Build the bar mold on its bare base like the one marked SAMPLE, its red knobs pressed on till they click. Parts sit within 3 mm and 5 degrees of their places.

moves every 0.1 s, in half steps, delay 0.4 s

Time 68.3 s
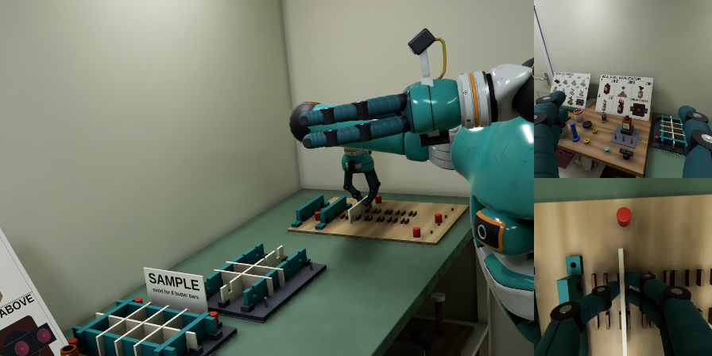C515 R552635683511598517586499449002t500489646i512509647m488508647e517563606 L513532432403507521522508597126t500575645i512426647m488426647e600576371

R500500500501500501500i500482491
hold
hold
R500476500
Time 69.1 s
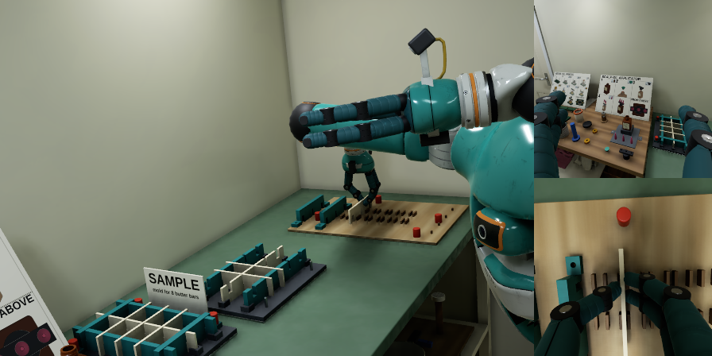C515 R552633682511598518586500449000t500491644i512508646m488507646e517563605 L513532432403507521522508597126t500575645i512426647m488426647e600576371

R454470441499470499500
R443490430499464499500
R442498428500464497500
R442500428501464499500
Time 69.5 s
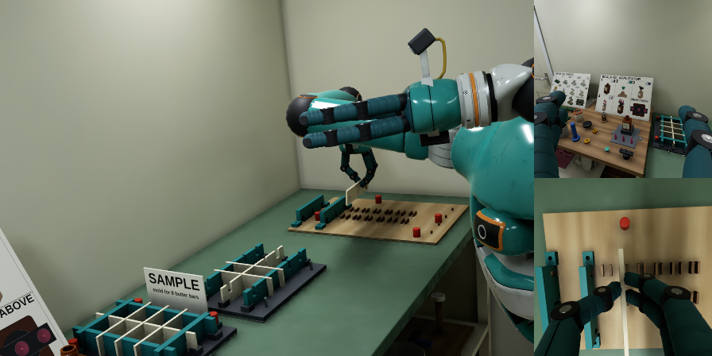C515 R549618678510598519589500454000t500491644i512508646m488507646e514558600 L513532432403507521522508597126t500575645i512426647m488426647e600576371

R442500428500464500500
R442500428499464499500
R440502427499464499500
R440502427499464499500
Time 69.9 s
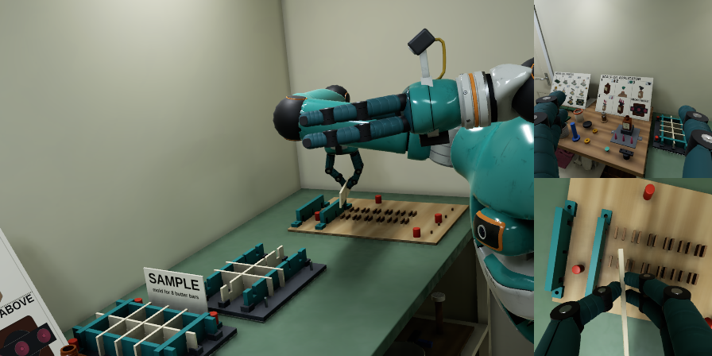C515 R536617663506598521598499479000t500492644i512508646m488507646e507556582 L513532432403507521522508597126t500575645i512426647m488426647e600576371

R442500428499464499500
R442500428499464499500
R442500428499464499500
R442500428499464499500
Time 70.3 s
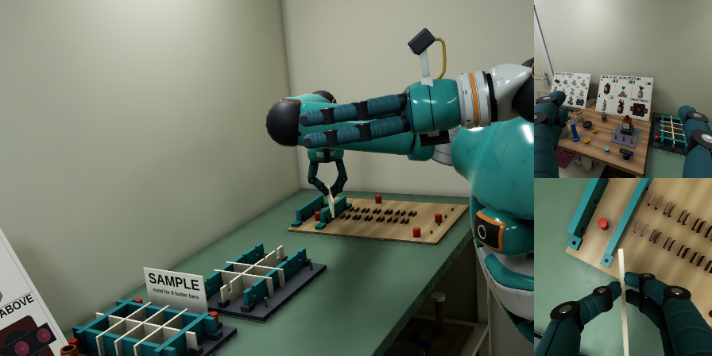C515 R524617648501597522600498506000t500492644i512508646m488507646e505555563 L513532432403507521522508597126t500575645i512426647m488426647e600576371

R442500428499464499500
R442500428499464499500
R440500427499462499500
R440500427500462500500
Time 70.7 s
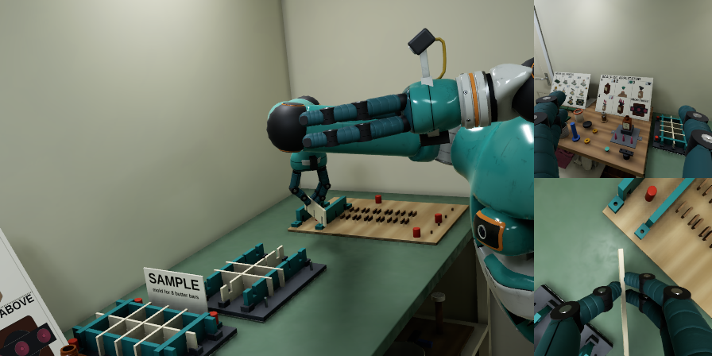C515 R511617632496598521594497533000t500492644i512508646m488507646e506554547 L513532432403507521522508597126t500575645i512426647m488426647e600576371

R442500428500464500500
R442500428499464499500
R443500430499464499500
R446500436500466500500
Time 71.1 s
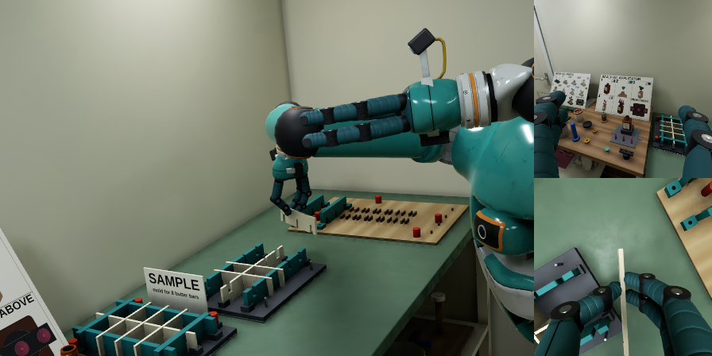C515 R498617617491598520582496557000t500492644i512508646m488507646e510555532 L513532432403507521522508597126t500575645i512426647m488426647e600576371

R450500440499470501500
R460506450497476500500
R468514461499482499500
R479520476500490500500
